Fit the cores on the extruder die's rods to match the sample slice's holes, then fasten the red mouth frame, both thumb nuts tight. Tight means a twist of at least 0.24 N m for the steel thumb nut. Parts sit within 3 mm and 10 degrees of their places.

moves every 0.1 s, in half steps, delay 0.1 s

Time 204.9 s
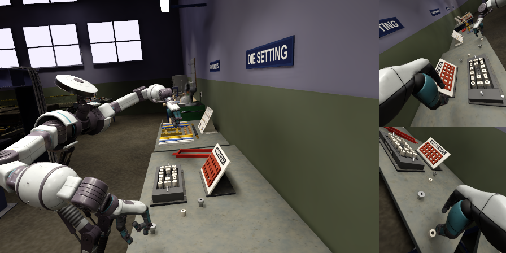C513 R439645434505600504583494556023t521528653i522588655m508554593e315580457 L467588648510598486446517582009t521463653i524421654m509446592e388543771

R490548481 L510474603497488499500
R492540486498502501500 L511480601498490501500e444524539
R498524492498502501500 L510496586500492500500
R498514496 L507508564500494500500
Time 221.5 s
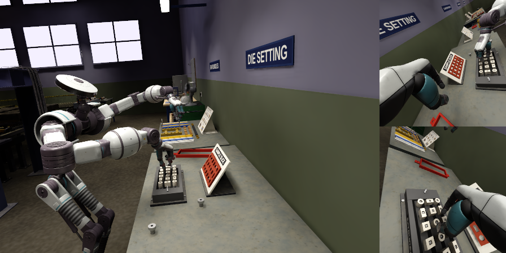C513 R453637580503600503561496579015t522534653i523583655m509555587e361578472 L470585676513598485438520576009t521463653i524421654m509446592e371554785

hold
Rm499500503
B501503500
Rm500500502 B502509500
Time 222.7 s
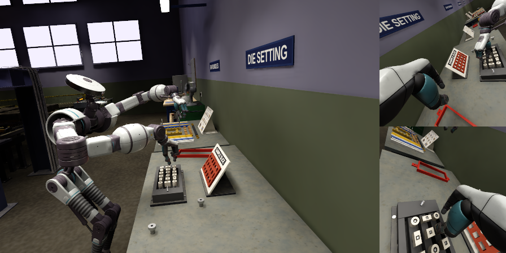C513 R460637598503600503561496579015t521533653i523583655m508555593e367578491 L478585694513598485438520576009t521463653i524421654m509446592e379554804

B506532499
B505528499
B505523499
R498500496 B504517499
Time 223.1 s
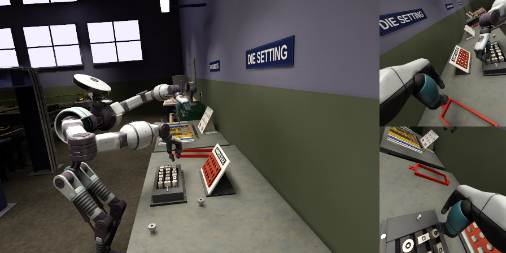C513 R465637611503600503562496579015t521533653i523583655m508555593e371578504 L483585707512598484438520576009t521463653i524421654m509446592e384554817

B502511499
hold
hold
hold
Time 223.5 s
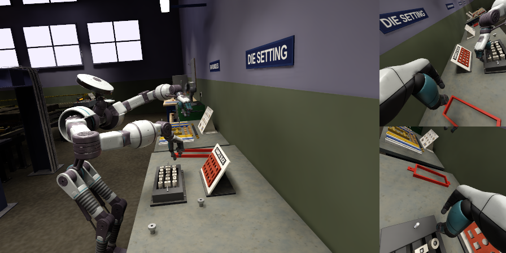C513 R467637616503600502562496579015t521533653i523583655m508555593e373578509 L485585712512598484438520576009t521463653i524421654m509446592e387554822

hold
hold
hold
hold
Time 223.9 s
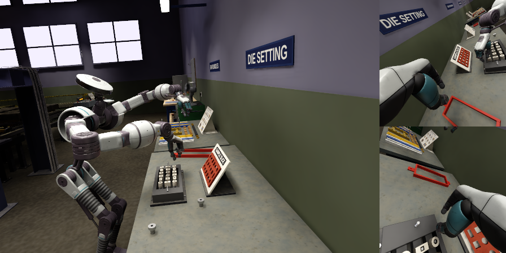C513 R466637615503600503562496578015t521533653i523583655m508555593e373578509 L485585711512598485438520576009t521463653i524421654m509446592e386554821

hold
hold
R507500510t500496500i499504500 L496516500500492500500t500505500i499495500
R514502522500498500500t500492500i498507500 L490532503499482503500t500509500i498492500
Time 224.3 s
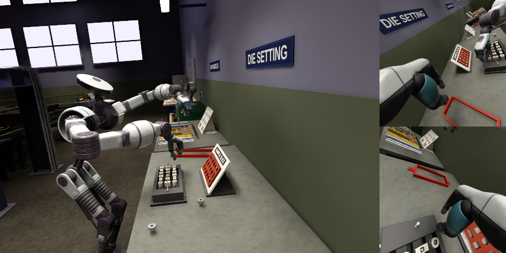C513 R466637615503600503562496579015t521533653i523583655m508555593e373578509 L485585711512598485438520576009t521463653i524421654m509446592e387554822

R522502536500496500500t500489500i498510500 L488540504500472504500t500511500i498490500
R528502544500494500500t500489500i499511500 L490538503500466504500t501511500i499489500
R534502550500492500500t500489500i499511500 L489536501499462503500t501511500i499489500e494518506
R536502554498492501500t500489500i500511500 L489536501499462503500t500511500i499489500
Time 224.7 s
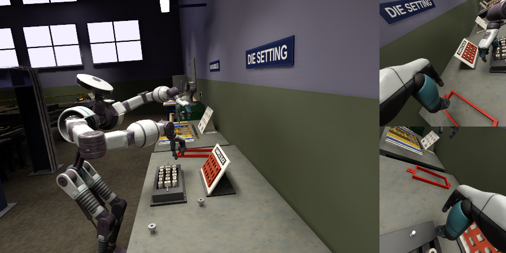C513 R471637622503600503560496580032t521522653i522594655m508555593e380579513 L483592712512598487425518564026t521474653i522410655m509445593e384556823

R537502555497492499500t500489500i500511500e555496543 L489538501499462503500t500512500i500489500
R535502556499492498500t500489500i500511500e550496541 L490536503499462503500t500512500i500489500
R534502554500492500500t500489500i500510499e549502544 L489536501500462504500t500511500i500489500
R534504554500492500500t500489500i500510500e548506547 L488534499500464504500t500511500i500490500
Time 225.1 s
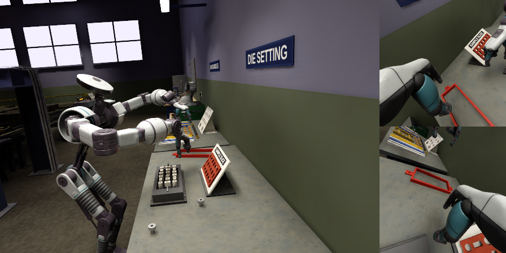C513 R478637633502600502555497584053t521509653i521608655m508555593e392579522 L481600712513599489410517540048t521488653i521395655m509445593e384558823

R536504554500492500500t500489500i500511500e546504548 L488536499500464504500t500511500i500490500
R536504554500492500500t500489500i500510500 L489538501500462504500t500511500i500490500
R536504554499492498500t501489499i501509498 L489538501500462504500t500511500i500490499
R536504554499492498500i501506498 L492534502500462504500t500510499i500490498
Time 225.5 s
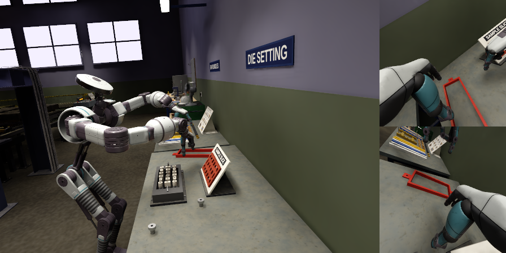C513 R486638645501600502549498587075t521494653i521623655m508555593e402580533 L478608713513599492402514513069t521503653i521381655m509445593e388558822

R537504555500492500500t500496499 L489534501502464504500t500507498i500493498
R535506556500492500500e538506554 L489536501502464504500t500504499
R534506554499492498500t500499500e536502554 L491538500500462504500
R536504554499492498500e535502556 L491538500500462504500e543486470
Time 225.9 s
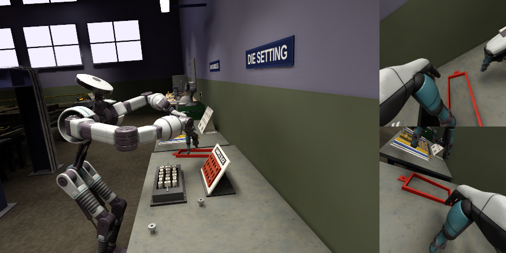C513 R493639656501600502544498590083t521487652i522624655m508555593e411582544 L476615713512599495402511486084t521513652i521371653m509445593e394557818

R534506554500492500500e534506559 L489536501502464504500e544486467
R534508554500492500500e532508560 L489536501502464504500e544490467
R536508554499492498500 L489538501501462506500
R536506554499492498500 L491536500501462506500
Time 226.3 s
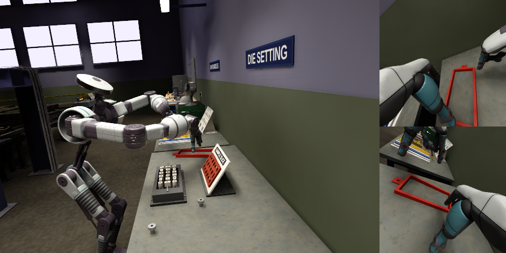C513 R501641668500600501538499592083t522486652i522624655m508555593e419583557 L474623714511599497409509460085t521514652i521371652m509445593e403555812

R536506554499492498500 L491536500500462504500
R534508554500492500500 L489538501500462504500e543490461
R535508556500492500500 L492536502501462506500e541484462
R534510554499492498500 L492534502501464506500e540496460
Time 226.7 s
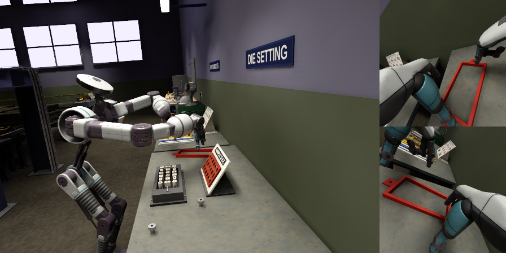C513 R509642679500600501532499595083t522486652i522624654m508555593e425585572 L472631714508600499424506436085t521514652i521371652m509445593e411555804

R536512554499492498500 L489536501501464506500e537510467
R536512554499492498500 L492536502500462504500e535514468
R534514554499492498500 L492536502500462504500e533516469
R534514554499494498500 L492536502500464504500e530514470
